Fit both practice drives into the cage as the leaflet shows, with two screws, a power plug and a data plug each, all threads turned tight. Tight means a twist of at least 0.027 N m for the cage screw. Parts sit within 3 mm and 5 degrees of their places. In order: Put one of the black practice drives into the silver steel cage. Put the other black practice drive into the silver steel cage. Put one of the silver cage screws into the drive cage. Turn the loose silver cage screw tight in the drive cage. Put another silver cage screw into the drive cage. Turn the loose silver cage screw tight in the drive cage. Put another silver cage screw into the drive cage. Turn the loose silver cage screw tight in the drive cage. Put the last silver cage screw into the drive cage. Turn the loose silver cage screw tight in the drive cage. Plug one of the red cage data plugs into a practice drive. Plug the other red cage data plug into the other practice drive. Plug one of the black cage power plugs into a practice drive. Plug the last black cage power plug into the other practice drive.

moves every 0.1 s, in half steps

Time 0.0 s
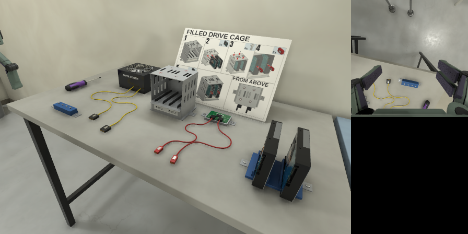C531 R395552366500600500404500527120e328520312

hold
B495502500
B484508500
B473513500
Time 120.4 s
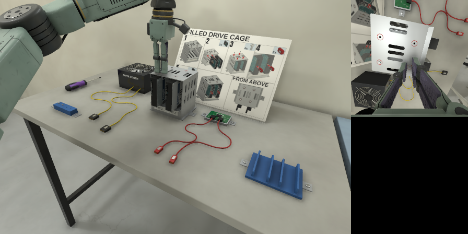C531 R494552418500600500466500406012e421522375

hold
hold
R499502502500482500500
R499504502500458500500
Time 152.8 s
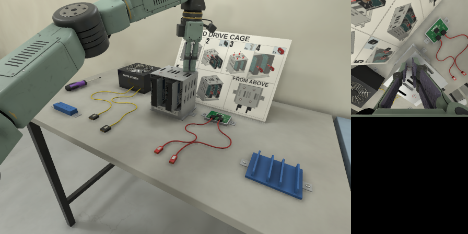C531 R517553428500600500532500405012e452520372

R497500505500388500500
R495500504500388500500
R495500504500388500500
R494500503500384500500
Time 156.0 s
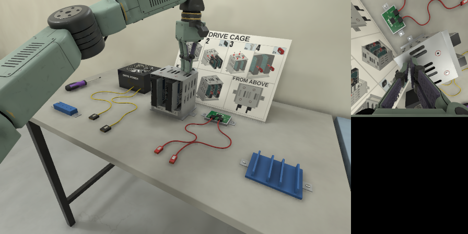C531 R516554426500600501410500457005e448521373

R498512499500552500500
hold
hold
R501514503497502501500
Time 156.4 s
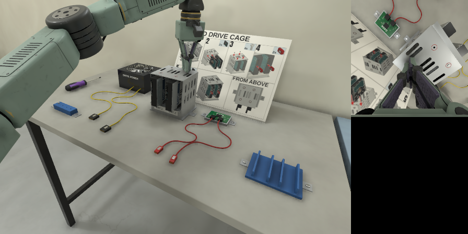C531 R515553425500600501404501471000e447521373

hold
hold
R502510501500502500506
R502504501
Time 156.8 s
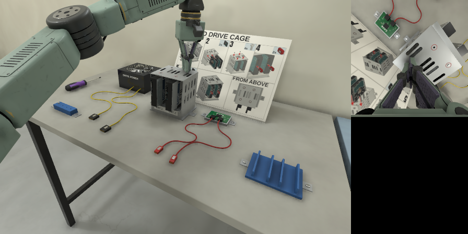C531 R516553426500600501404500471001e448521373

R502498501
R499494502
R500492500
hold
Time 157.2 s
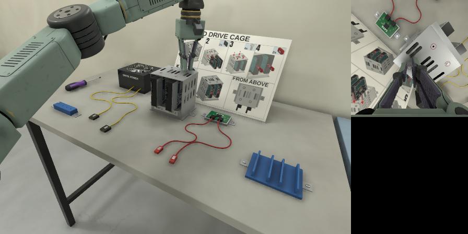C531 R516552426500600500404500472012e448521373

hold
hold
R501506503500470500500
R501514503500444500500
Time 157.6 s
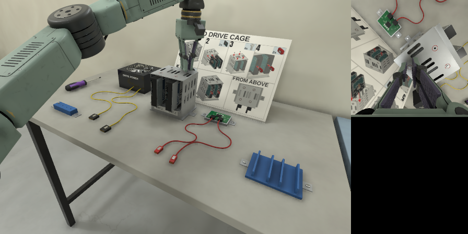C531 R516553426500600500409500459012e449521373

R501522503500454500500
R500522500500482500500
R502522501
R502522501
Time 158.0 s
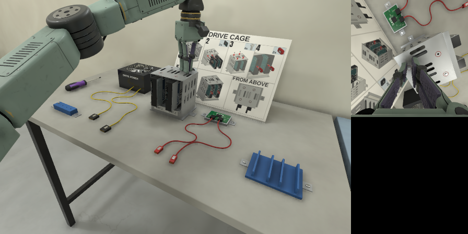C531 R515553426500600501415501447011e448521373

hold
hold
R502522501497500501495
hold
hold
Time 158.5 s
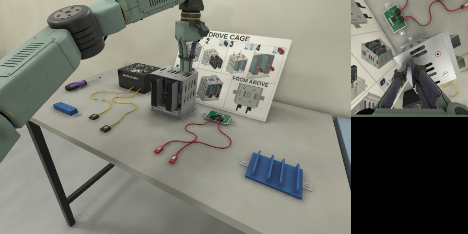C531 R515554426500600500416500446008e448521373

hold
hold
hold
R500522500500510500500
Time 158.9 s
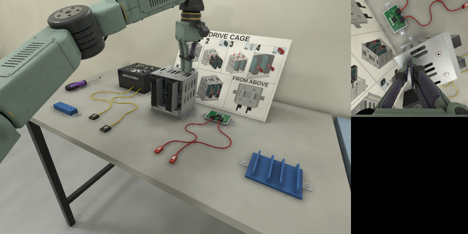C531 R516554426500600500416500446005e448521373

R500522500500528500500
R498522499499548502500
R497522501499564502500
R497522501497568501500
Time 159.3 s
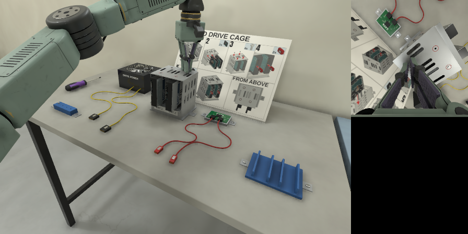C531 R515554426500600501404501472005e447522373

R496522503497562501500
R498522504497542501500
hold
R501524503
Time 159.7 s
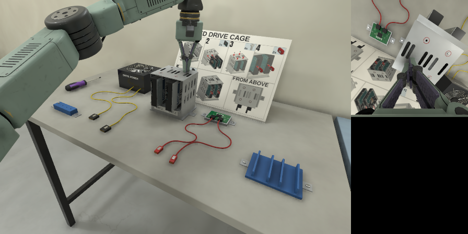C531 R515553425501600501400501502000e447522374

R501524503499502502500
hold
hold
R501514503497502501506
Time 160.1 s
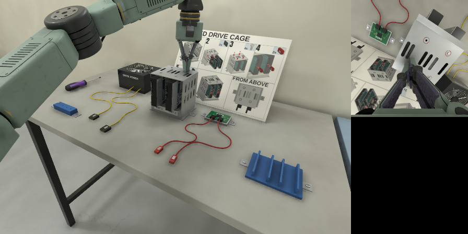C531 R515553425500600501400500503000e446522374

R501504503
R501498503
R499494502
R497492501
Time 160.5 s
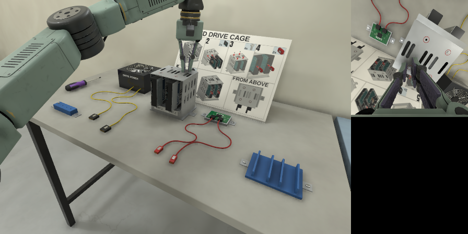C531 R515553426500600500400500503012e448522373

hold
hold
hold
R502502501500482500500
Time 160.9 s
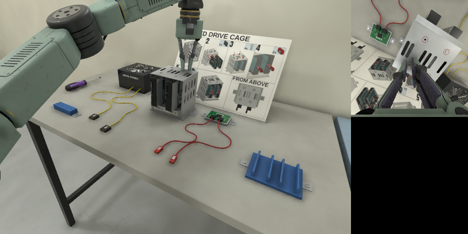C531 R515552426500600500400500503012e448521373

R504504500500460500500
R506508501500432500500
R504512500500418500500
R503518499500440500500
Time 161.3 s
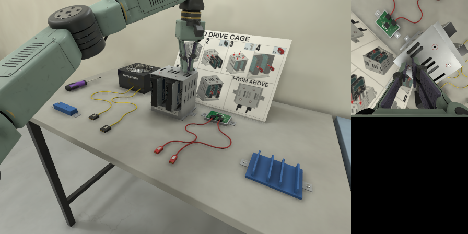C531 R516553426500600500407500462012e448521373

R500520500500474500500
R502522501
hold
hold
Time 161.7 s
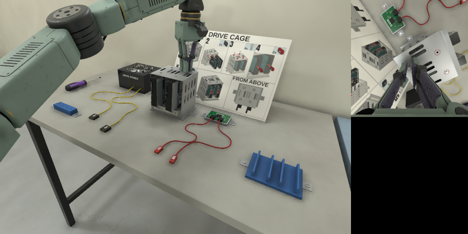C531 R515553426500600500412500452011e448521373

R504522502500502500495
hold
hold
hold
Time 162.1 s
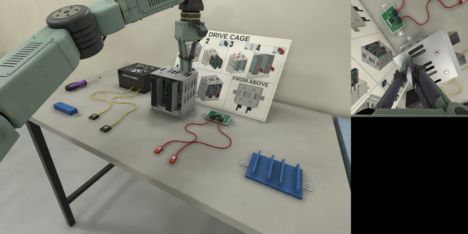C531 R515554426500600500412500452008e448521373

hold
hold
R502522501499510502500
R500522500499528502500
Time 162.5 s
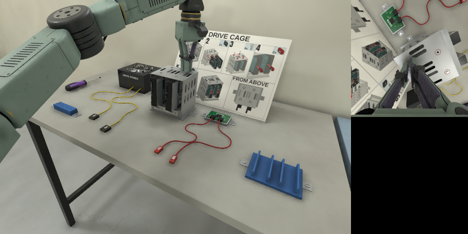C531 R516554426500600500411500454005e448522373

R500522500500548500500
R498522499500564500500
R497522501499568502500
R497522501497560501500
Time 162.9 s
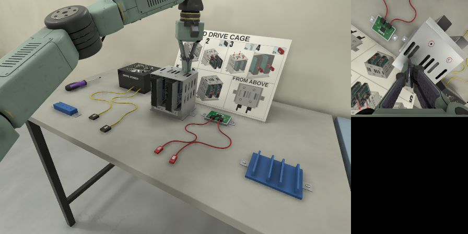C531 R515553425501600501400501490000e447522373

R499524502497542501500
R501524503497522501500
hold
hold
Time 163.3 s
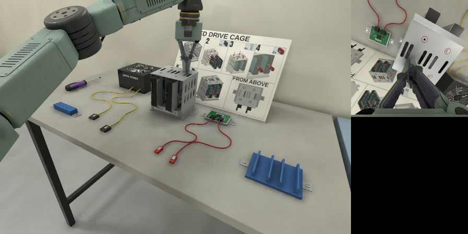C531 R515553425501600501400501509000e446522374

R501514503497502501506
R501504503
R501498503
R499494502499502502500
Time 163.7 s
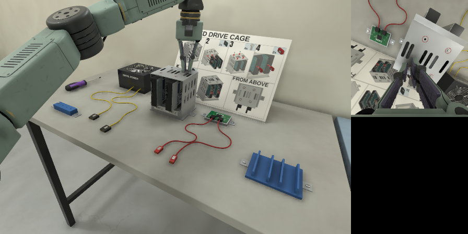C531 R515553426500600500400500509011e447522373

R497492501
hold
hold
hold
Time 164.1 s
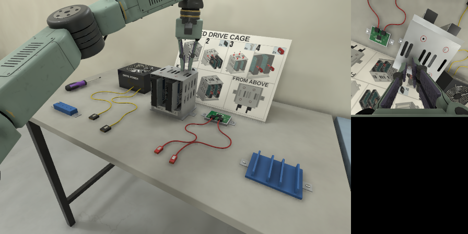C531 R515552426500600500400500510012e448521373

R479484497500484500500
R454470493500468500500
R419474490500460500500
R394490485500456500500
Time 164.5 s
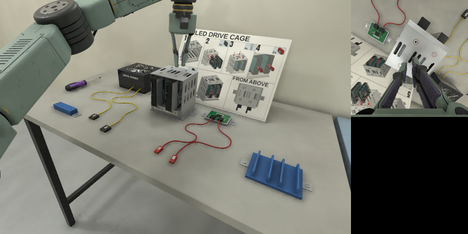C531 R506548424500600500400500492012e439519373

R382500483498454499500
R383500481498454499500
R382502483497454501500
R382504483497454501500
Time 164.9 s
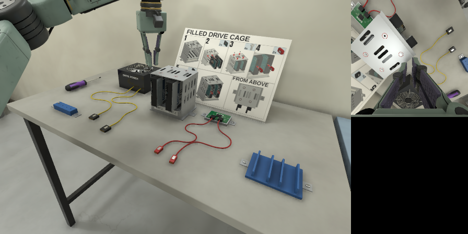C531 R482548421500600501409501460012e412518372

R385510485497454501500
R385514485498454499500
R384524487498452499500
R387532490499454502500
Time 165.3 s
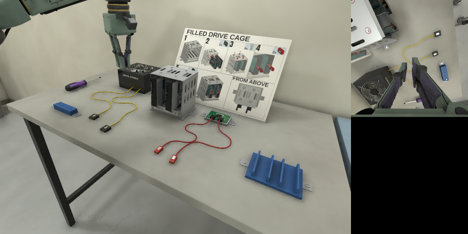C531 R458551418501600501427501432012e391519365

R387540493499454502500
R392544493497454501500
R390546492497454501500
R393546491500454500500
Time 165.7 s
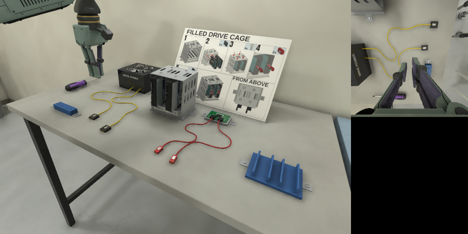C531 R436559416500600500453500412012e374523355

R390548492500454500500
R389548494500454500500
R391548495499454502500
R399546492499456502500
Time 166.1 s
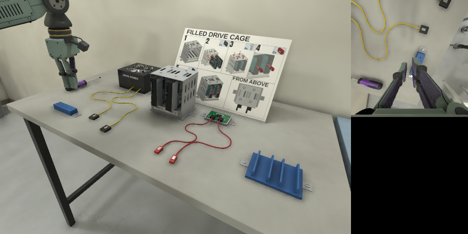C531 R413569415500600500485500401012e361528343

R421544493500466500500
R447544496500478500500
R475536500500490500500
R493528501
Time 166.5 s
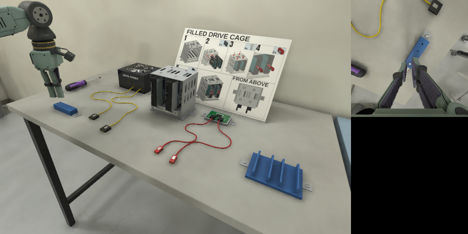C531 R401578414500600500503500400012e355533337

R500516500
hold
hold
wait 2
R500504500
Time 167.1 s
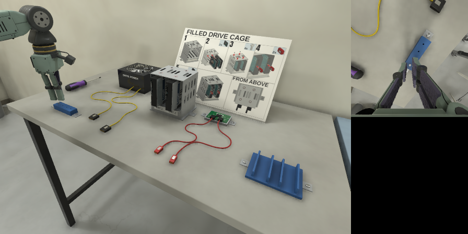C531 R400580414500600500503500400012e355534337

R500510500
R501520498
R501524498
R501522498
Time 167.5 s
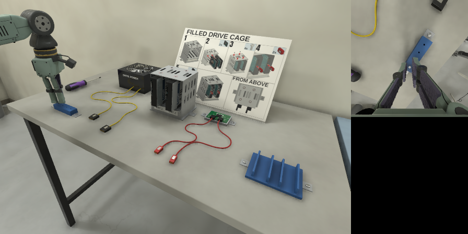C531 R401584414500600500503500400012e355535337

R498516499
hold
R500502500
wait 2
R500502500500500500495
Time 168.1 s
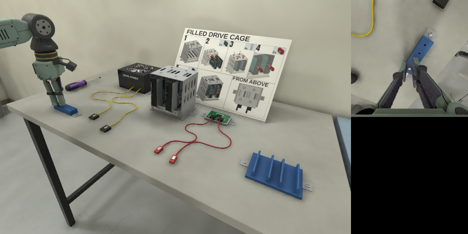C531 R401586414500600500503500400012e354536337

hold
hold
hold
R500496500
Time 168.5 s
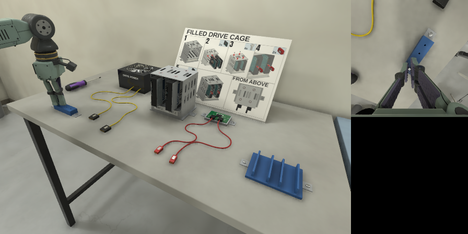C531 R401586414500600500503500400005e354536337

R500488500500500500497
R500482500
R500480500
R500484500
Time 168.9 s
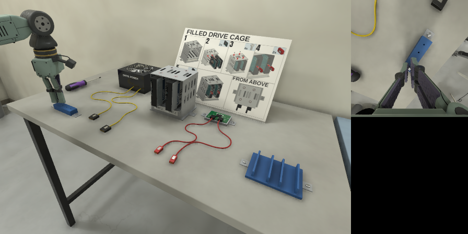C531 R401583414500600500503500400005e355535337

hold
hold
hold
R502474501500478500500
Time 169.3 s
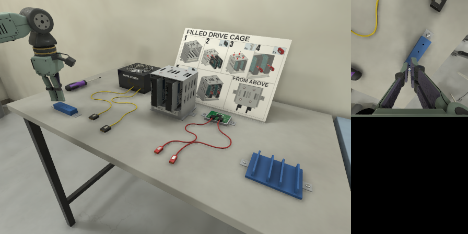C531 R401582414500600500503500400005e355534337

R506446501500454500500
R533432502500434500500
R564438503500420500500
R592446507499410502500
